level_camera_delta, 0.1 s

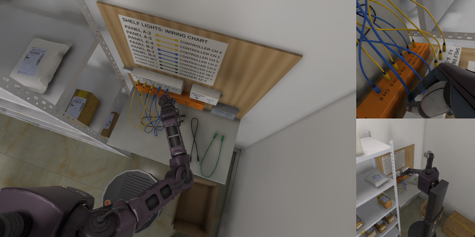R -30 907 410, 49 70 53, -83 19 52, 0, tips 10 32 105, 13 51 106, 6 37 54, -8 36 48, -18 35 43. Base. Camera 1977, 1 94 33, 100 -1 0

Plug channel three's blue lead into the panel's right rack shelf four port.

R505503520497481500501t502510497i501489497m500500500r500500500l500500501
